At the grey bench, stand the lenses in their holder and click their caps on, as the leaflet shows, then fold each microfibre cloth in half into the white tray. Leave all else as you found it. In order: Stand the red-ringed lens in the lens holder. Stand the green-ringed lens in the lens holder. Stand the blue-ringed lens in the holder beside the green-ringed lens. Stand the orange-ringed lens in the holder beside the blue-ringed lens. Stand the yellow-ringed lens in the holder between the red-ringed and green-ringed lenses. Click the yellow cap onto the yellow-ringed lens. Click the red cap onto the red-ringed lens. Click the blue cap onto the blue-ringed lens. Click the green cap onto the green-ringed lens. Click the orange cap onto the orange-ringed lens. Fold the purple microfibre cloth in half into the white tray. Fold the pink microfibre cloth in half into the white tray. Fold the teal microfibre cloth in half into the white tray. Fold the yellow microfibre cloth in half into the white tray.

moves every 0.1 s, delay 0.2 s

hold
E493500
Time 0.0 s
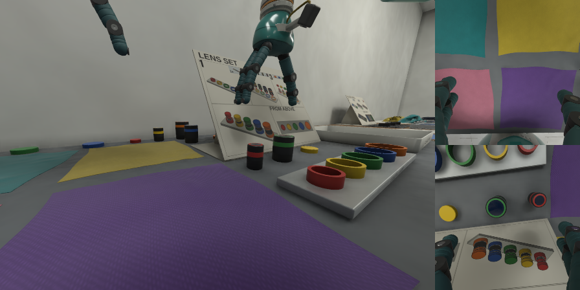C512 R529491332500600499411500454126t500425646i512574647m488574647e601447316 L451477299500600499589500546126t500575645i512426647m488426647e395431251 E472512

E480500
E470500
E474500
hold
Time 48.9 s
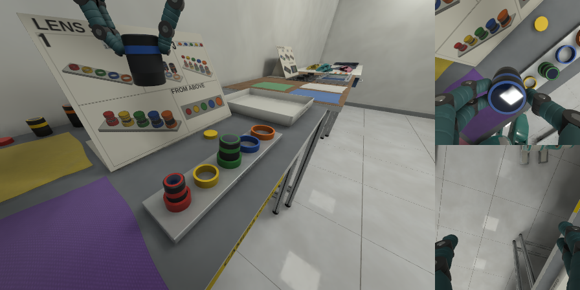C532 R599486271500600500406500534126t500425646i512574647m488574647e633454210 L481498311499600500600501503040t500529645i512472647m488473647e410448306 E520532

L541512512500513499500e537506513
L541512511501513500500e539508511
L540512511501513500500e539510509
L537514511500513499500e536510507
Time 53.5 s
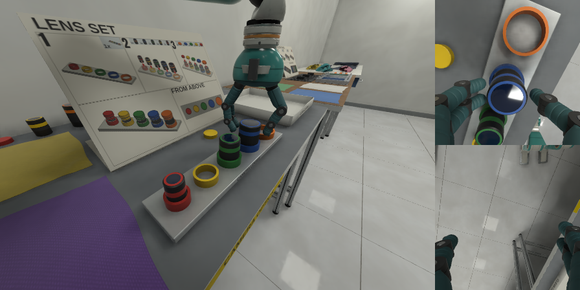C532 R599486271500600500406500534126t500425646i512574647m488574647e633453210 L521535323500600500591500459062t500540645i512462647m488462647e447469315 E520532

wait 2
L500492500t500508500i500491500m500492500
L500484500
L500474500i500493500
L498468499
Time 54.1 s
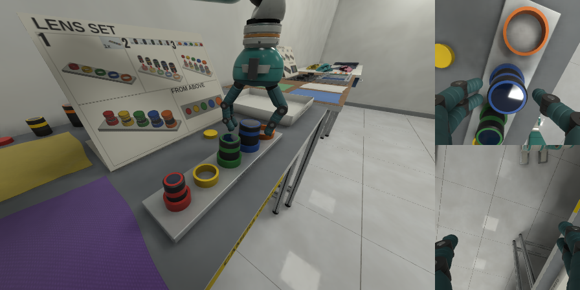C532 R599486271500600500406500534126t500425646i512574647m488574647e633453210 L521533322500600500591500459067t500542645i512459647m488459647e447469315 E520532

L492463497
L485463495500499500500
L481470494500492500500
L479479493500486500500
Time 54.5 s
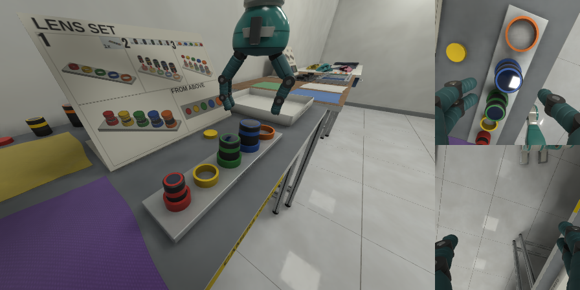C532 R599486271500600500406500534126t500425646i512574647m488574647e633453210 L520520322500600500591500459079t500549645i512452647m488453647e445462315 E520532

L476484492500483500500
L472486492499482500500
L468487490499482500500
L466488489500482501500
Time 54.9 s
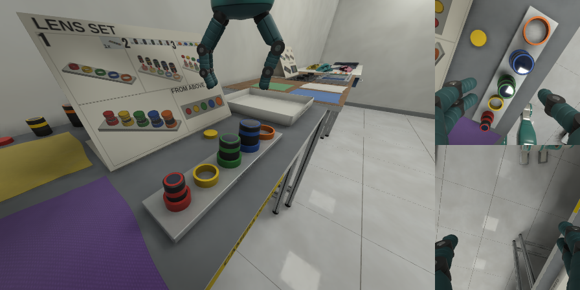C532 R599486271500600500406500534126t500425646i512574647m488574647e633454210 L509508319501600501598500480079t500549645i512452647m488453647e432455314 E520532

L466488490500483501500
L466488490499483500500
L466488489499482500500e467487486
L466488489499482500500e468487484
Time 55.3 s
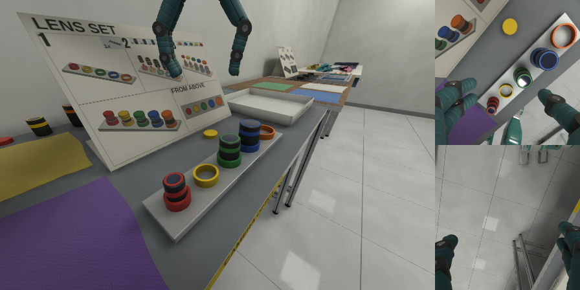C532 R599486271500600500406500534126t500425646i512574647m488574647e633453210 L496503315500600501600500503079t500549645i512452647m488453647e421452311 E520532

L466487489499482500500e468488482
L466488489499483501500e468487480
L466488490500483501500e469488478
L466488490500482500500
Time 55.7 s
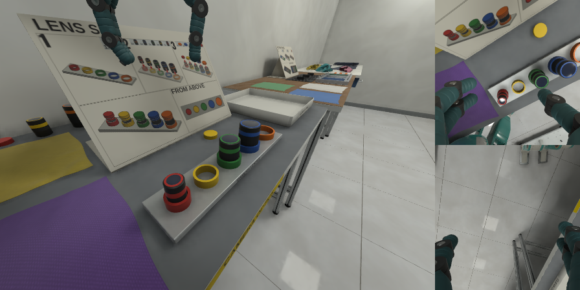C532 R599487271500600500406500534126t500425646i512574647m488574647e633454210 L481498310501600500595499531079t500549645i512452647m488453647e406447304 E520532

L465489490500482500500
L466489491500483500500
L466490491499483500500
L465492492499483501500
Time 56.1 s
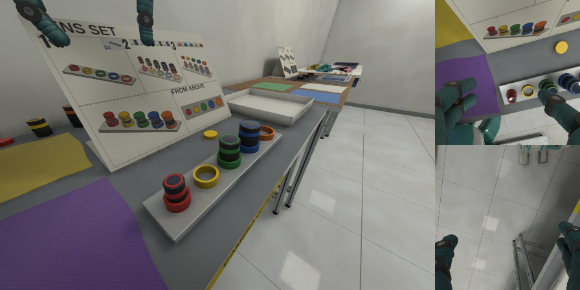C532 R599487271500600500406500534126t500425646i512574647m488574647e633454210 L465493305500600501583499555079t500549645i512452647m488453647e392442292 E520532

L467494494499483501500
L468495495500482500500
L469496496500482500500
L469497496500482500500
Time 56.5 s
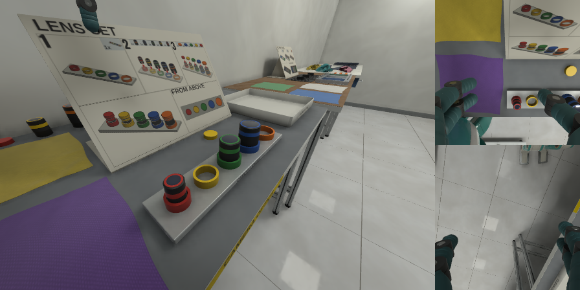C532 R599487271500600500406500534126t500425646i512574647m488574647e633454210 L450489302500600500566500575079t500549645i512452647m488453647e380438277 E520532

L469498497500482500500
L469499497499483500500
L469499497499483500500e491497468
L468499498500482501500e493499469
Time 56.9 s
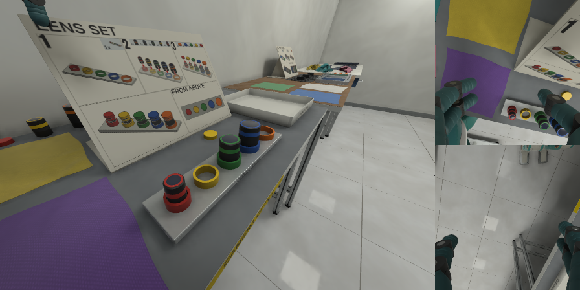C532 R599487271500600500406500534126t500425646i512574647m488574647e633454210 L436488300500600501542499591079t500549645i512452647m488453647e372435261 E520532

L469500500500482501500
L470501500500483500500
L471501503501483500500
L471502505500482501500
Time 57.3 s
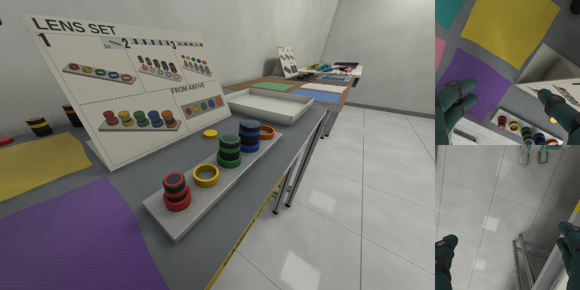C532 R599487271500600500406500534126t500425646i512574647m488574647e633454210 L423487299500600500517500599079t500549645i512452647m488453647e369433247 E520532

L473504507500482500500
L476505509500482500500
L477506511500483500500
L479506513500483500500e499501502
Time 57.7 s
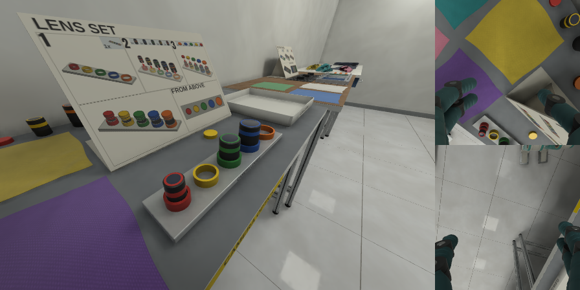C532 R599486271500600500406500534126t500425646i512574647m488574647e633454210 L410488301500600500490500599079t500549645i512452647m488453647e369431238 E520532

L480507514500482501500
L481508516500482501500
L481509518500483500500
L482509519501483500500
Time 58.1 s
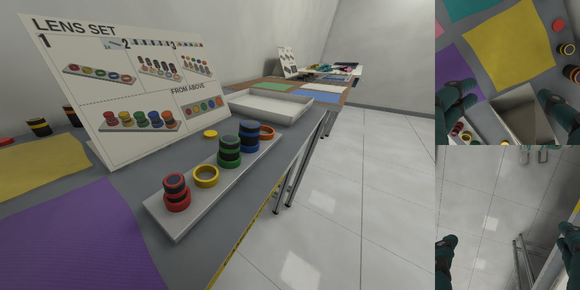C532 R599486271500600500406500534126t500425646i512574647m488574647e633454210 L400491307500600500463500593079t500549645i512452647m488453647e369431239 E520532

L483509519501482500500
L484510519500482500500
L486510520500482500500
L488509521500483500500
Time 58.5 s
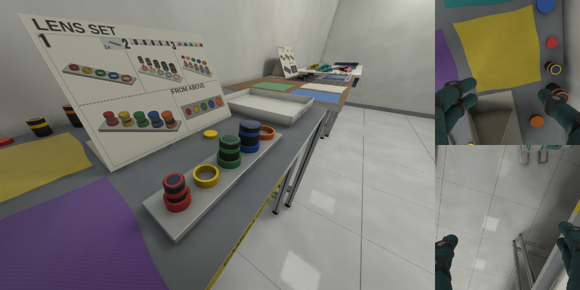C532 R599487271500600500406500534126t500425646i512574647m488574647e633454210 L392495315500600500440500580079t500549645i512452647m488453647e370431243 E520532

L490509523500483501500
L492510524500483501500
L494510525501482500500
L496510527501482500500
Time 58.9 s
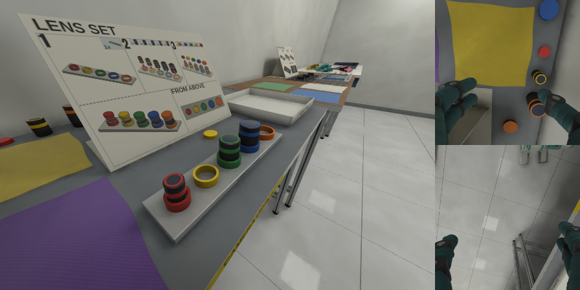C532 R599487271500600500406500534126t500425646i512574647m488574647e633454210 L387500324500600499420500561079t500549645i512452647m488453647e371432252 E520532

L499510528500483500500
L501510529500483500500
L503510530501482500500
L505510530501482500500
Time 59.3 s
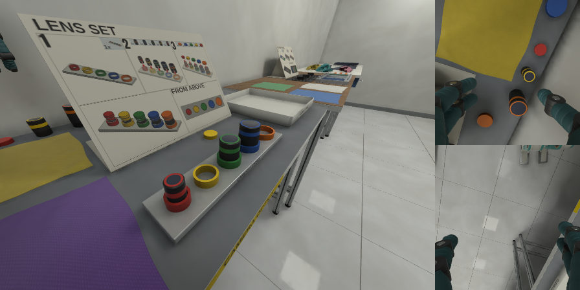C532 R599487271500600500406500534126t500425646i512574647m488574647e633454210 L385504336500600500407501537079t500549645i512452647m488453647e372437263 E520532

L505510529500482500500
L505510526500483501500
L505510522500484501500
L503509518501486500500
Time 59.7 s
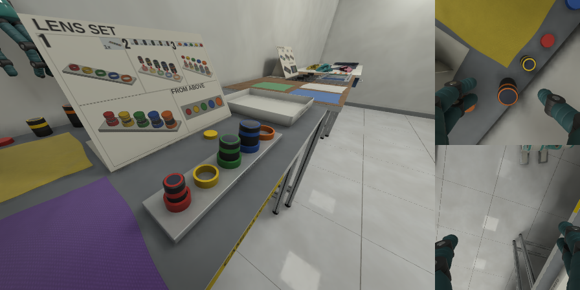C532 R599487271500600500406500534126t500425646i512574647m488574647e633454210 L387510351501600499400501507079t500549645i512452647m488453647e378445278 E520532

L502507514501490500500
L502507511500493500500e507503511
L502509511
L501511511
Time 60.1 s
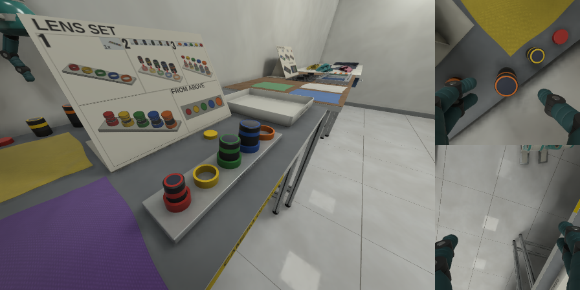C532 R599487271500600500406500534126t500425646i512574647m488574647e633454210 L388513357500600500401500489079t500549645i512452647m488453647e381448283 E520532

L501515507
L500515504
L500515502
L499513501
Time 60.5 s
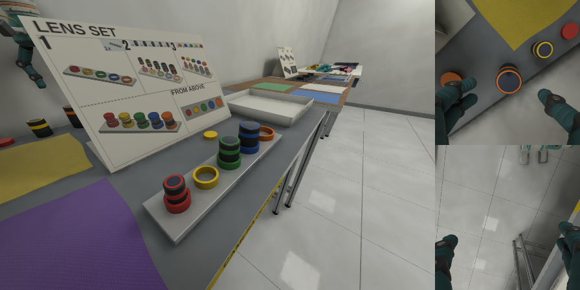C532 R598487271500600500406500534126t500425646i512574647m488574647e633454210 L389519362500600500401500486079t500549645i512452647m488453647e384452288 E520532

L499508500
hold
hold
hold
